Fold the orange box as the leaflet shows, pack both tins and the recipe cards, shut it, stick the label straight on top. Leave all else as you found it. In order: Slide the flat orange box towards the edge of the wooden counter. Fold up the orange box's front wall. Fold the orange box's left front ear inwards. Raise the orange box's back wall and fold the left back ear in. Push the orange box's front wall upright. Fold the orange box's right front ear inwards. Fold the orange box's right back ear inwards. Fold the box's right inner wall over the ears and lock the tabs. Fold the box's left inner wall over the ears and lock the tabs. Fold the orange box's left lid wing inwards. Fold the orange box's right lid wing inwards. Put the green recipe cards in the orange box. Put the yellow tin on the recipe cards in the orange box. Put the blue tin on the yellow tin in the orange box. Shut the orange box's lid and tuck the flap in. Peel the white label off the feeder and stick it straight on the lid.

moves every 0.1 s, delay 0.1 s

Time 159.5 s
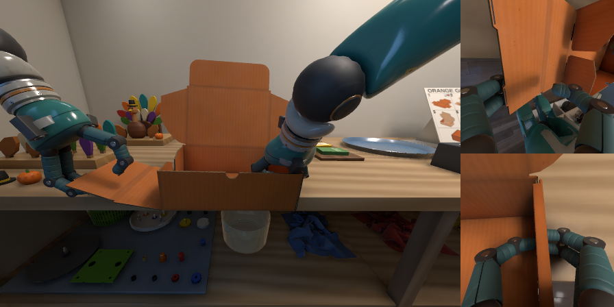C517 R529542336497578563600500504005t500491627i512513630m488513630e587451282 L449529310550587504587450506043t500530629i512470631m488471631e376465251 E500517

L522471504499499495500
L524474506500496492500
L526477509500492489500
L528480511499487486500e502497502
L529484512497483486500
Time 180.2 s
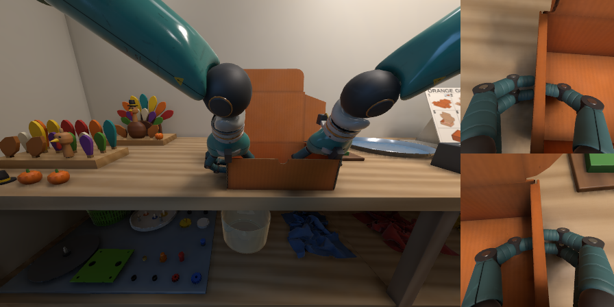C517 R559542353502578563600500497004t500491628i512512630m488513630e601451276 L499541346500577564600500500008t500514630i512489631m488490631e441456287 E500517

L501507502t500496497i500506498m500505497
R501516501 Lt500493495i500509496m500510495
L501507502t500491494i500510495m500511495
Lm500509495
Lt500491495m500510496
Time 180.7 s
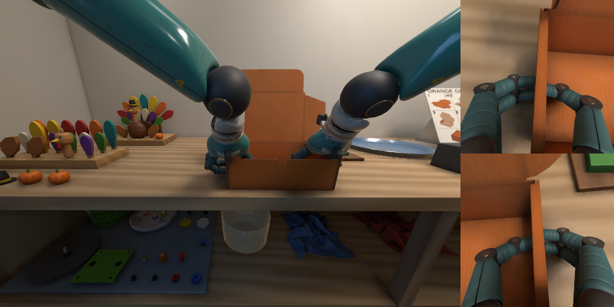C517 R559542354502578563600500497004t500491628i512512630m488513630e601451277 L499542346500577563600500501005t500512628i512491630m488491630e441457287 E500517

Lm500510495
L501510501
L501512501
L500513501
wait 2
R501508502501500500500t500506497i500494497m500493497 L500514501
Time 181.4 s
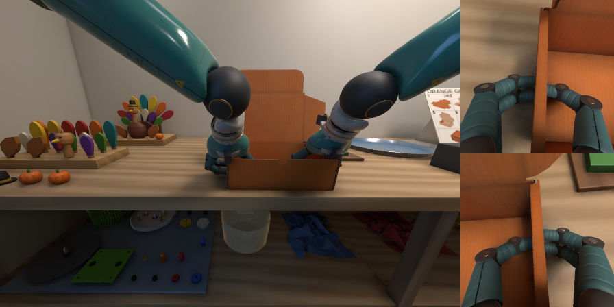C517 R559542354502578563600500497004t500491628i512512630m488513630e600451277 L499542347500578563600500501004t500512628i512491630m488491630e441457287 E500517

R501512501503500500500t500501499i500498499m500498499
R500510501t500499500i500501500m500501500
R500506500502499501500
R500501497t500498500i500502500m500502500
R500495493t500499500i500500499m500500499
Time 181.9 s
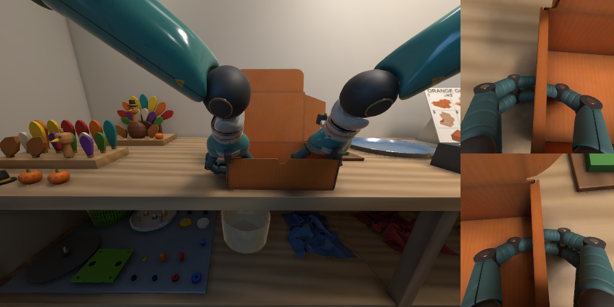C517 R559541353502578562600500497007t500490628i512514630m488514631e601451276 L499541346500578563600500500004t500512628i512491630m488491630e441456287 E500517

R501488486503498501500t500492501i500507500m500506500
R501481481503498501500t500482501i500515500m500514500e515486484
R501476479502498501500t500481501m500514500e514481482
R501473480501498500500t500488501
R504473487498495501500 L500515501
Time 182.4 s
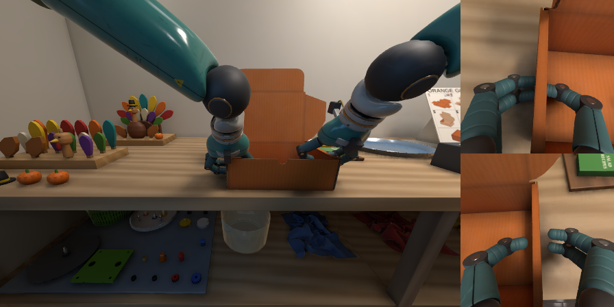C517 R559531343499576565600501500038t500472629i512527630m488527631e609443267 L499542346500578563600500500004t500512628i512491630m488491630e441457287 E500517

R506473497495492502500
R508481507493489503500
R509488514492488504500 L499516501
R509490517493487504500
R509490518493486503500e505508500
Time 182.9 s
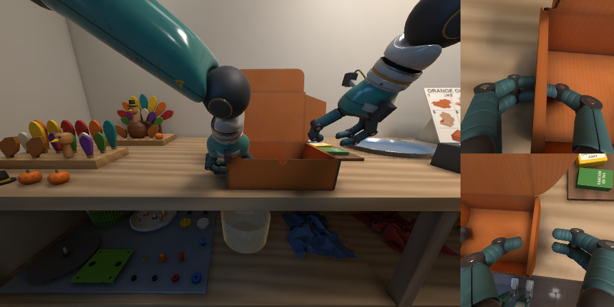C517 R563519344485581556598507517042t500470630i512529630m488529631e613436260 L499542346500578563600500500004t500512628i512491630m488491630e441457287 E500517

R509492519493486503500e509520503
R509492519493486504500e508526507
R511492520492485505500
R511490523491482505500
R510491524492482505500
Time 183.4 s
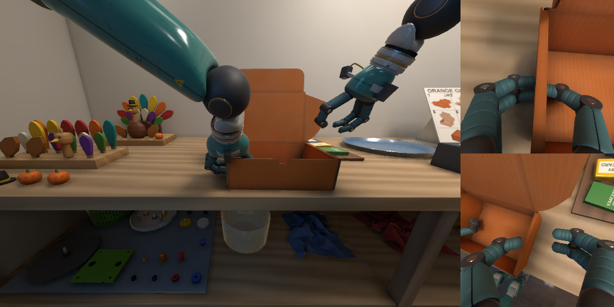C517 R568513353466586537590518541042t500470630i512529630m488529631e614448266 L499542346500578563600500500004t500512628i512491630m488491630e441457287 E500517

R507496523495485504500
R506500522497487503500
R506501522497489502500
R501502520498491502500
R495503517500494501500
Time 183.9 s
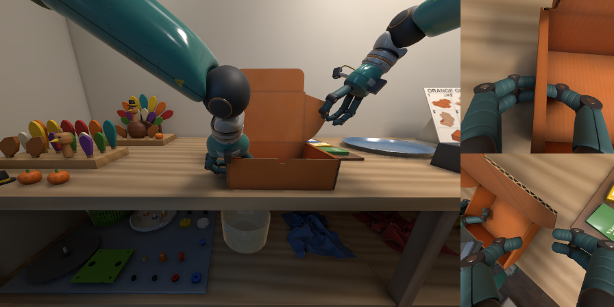C517 R571511364452586519575528560042t500470630i512529630m488529631e597460280 L499542346500578563600500500004t500512628i512491630m488491630e441457287 E500517

R493504516501496500500
R490504512500498500500
R484504505499501500500 L500515501
R482501501500504499500
R485500498500508498500
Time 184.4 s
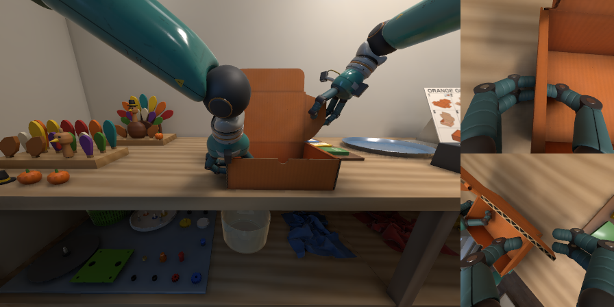C517 R564511368451586517572529564042t500470630i512529630m488529631e590461283 L499542346500578563600500500004t500512628i512491630m488491630e441457287 E500517

R488500496500513497500
R492500494500516497500
R496501494500517497500
R497501495501517497500e511478487
R497501495501518497500m500498500
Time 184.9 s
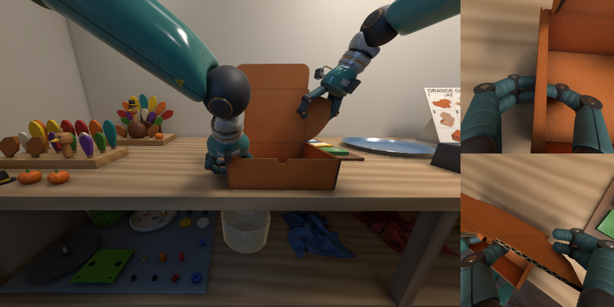C517 R559511365462588529587523543043t500470630i512529630m488531631e601450276 L499542346500578563600500500004t500512628i512491630m488491630e441457287 E500517

R495501495501518497500
R493503495501518497500m500496500 L499515501
R490502493503516497500m500495499
R486504489504513498500
R481506487504509499500m500493499
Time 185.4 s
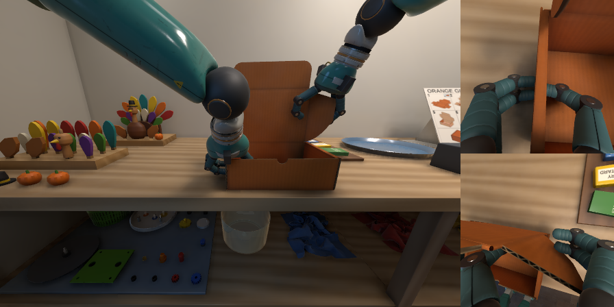C517 R557510361478587544598517514044t500470630i512529630m488533631e601439271 L499542346500578563600500500004t500512628i512491630m488491630e441457286 E500517

R477507488505505499500m500493499
R475508493505502500500m500493499e484484501
R474508501505500500500m500494498e482492506
R474508511505499500500i500496500e484505512
R478507520504499500500i500493500m500500499e485511514
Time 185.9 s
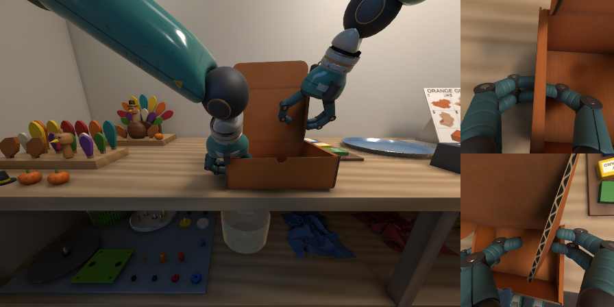C517 R545513358482582554598515509043t500470630i512535631m488526630e594433272 L499542346501578563600499500004t500512628i512491630m488491630e440457287 E500517

R486506522502500500500i500492500m500503501e486512513
R492504518i500493499m500504501
R496503512i500495499
hold
hold
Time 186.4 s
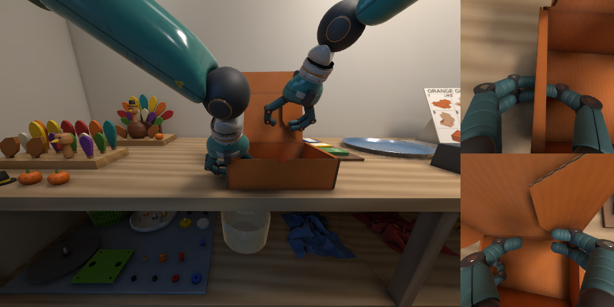C517 R540515365482581556598515510041t500470630i512527630m488528630e589437276 L499542346500578563600500500004t500512628i512491630m488491630e441457287 E500517

hold
Ri500500501
R501502502i500501501
R503501498
R506500493i500502500
R511499486499500500500
R515498482498500500500 Lt500493496i500507497m500507497
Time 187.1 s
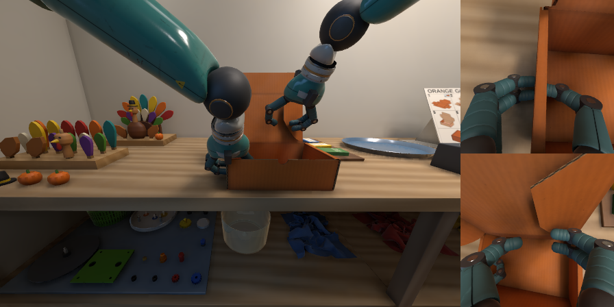C517 R541514362482580557598515510041t500470630i512527630m488529630e593435273 L499542346500578563600500501004t500512628i512491630m488491630e441457286 E500517

R521497483498500500500i500502501 L500514501t500498499i500502499m500502499
R525498485498500500500i500502501 L500512501t500501500i500499500m500499500
R524500484499501498500 L500510501t500503500i500498500m500498500
R520503482502502496500i500501500e520497484 L500506501501500500500t500501500i500500499m500500499
R513507477507504495500i500500499e517498486 L500501501t500502500i500499500m500499500
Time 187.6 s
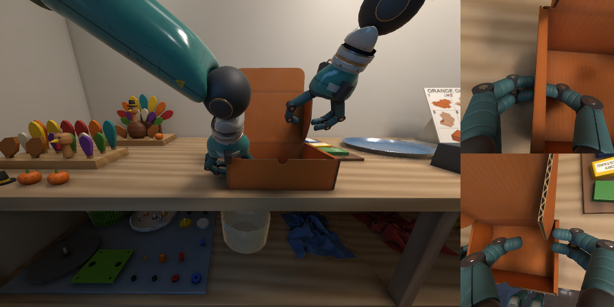C517 R553512351484582556599513509042t500470630i512530631m488529630e604432265 L499542346500578562600500500009t500514628i512489630m488488630e441457286 E500517

R508510472510506494500e515502489 L500494500t500504500i500497500m500497500
R508508470509505493500e515505490 L500484498t500514501i500485500m500485500
R513506470507504494500e517507488 L501476494502501501500t500516501i500482500m500482500
R523503471500503496500e525509480 L501471489t500511500i500486500m500486500
R533499473494502498500e531508470 L499468485499501500500t500505500
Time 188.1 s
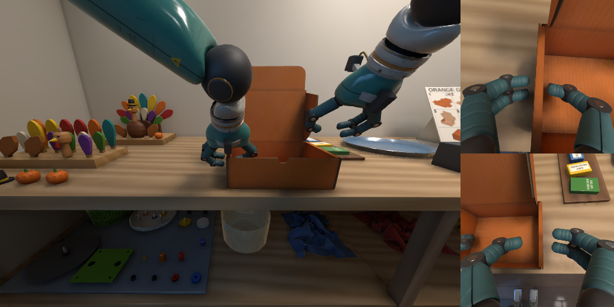C517 R560515335498573568600502502042t500470630i512529630m488529630e615434256 L500533344500577564600500500036t500528629i512475630m488475630e439449284 E500517

R541497473490500499500e532507462 L493468483495500500500m500498500
R543494473487499500500e529506459 L488469481492500500500
R544493473487499500500 L480474481488500500500
R544495474487500499500 L472480482486500501500
R543495475487500499500 L464485483487500501500
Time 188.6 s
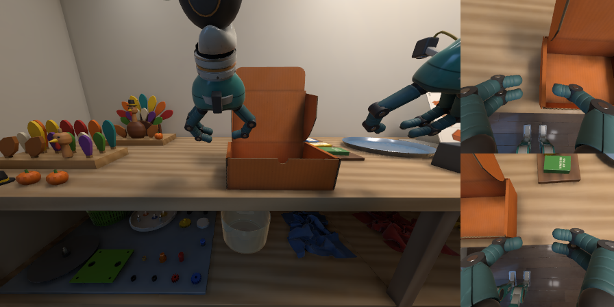C517 R583512320499585552600501501042t500470630i512529630m488529630e631439234 L493516334500585553600500499043t500531629i512471630m488471630e427436278 E500517

R543493474487499500500 L457489485489500500500
R544493473487499500500 L452493486491499500500
R543493474487499499500 L450495487493499500500e459496479
R542493476487499499500 L449495487493500501500e460497476
R539494478488499500500 L449494487493500501500e461500474
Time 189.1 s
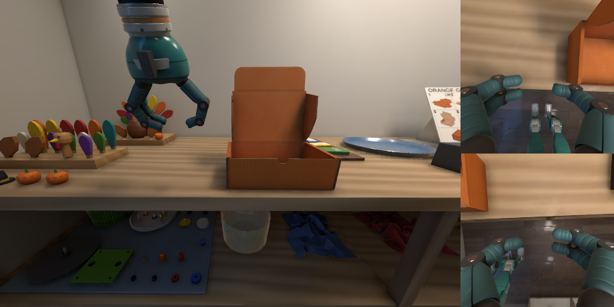C517 R608507305499595530600501502042t500470630i512529630m488529630e638446218 L468510325500593538600500500043t500530629i512471630m488471630e404433267 E500517

R529495483491500500500 L449493487493499500500e465501473
R519499488494500499500 L449495487493499500500
R510500495 L449494487493500501500
L449494487493500501500
L451494488493499501500
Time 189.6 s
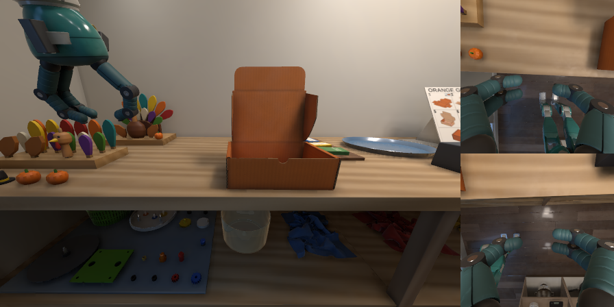C517 R620505298498598519600501502042t500470630i512529630m488529630e639448214 L440506316500597526600500500043t500530629i512471630m488471630e385436250 E500517

L455495489494499501500
R500501500 L467496491495500500500
L479498494497500500500e494501490
L490499498e498497494
L497500500e501499500
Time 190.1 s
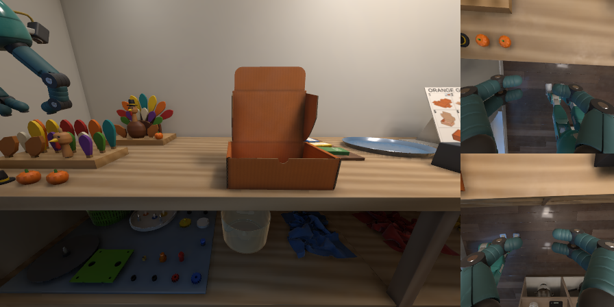C517 R620506298499598519600501502042t500470630i512529630m488529630e639448214 L422504311500598518600500501043t500530629i512471630m488471630e378437241 E500517

R500501500499500500500
L500501500
hold
B501497505
B504492514
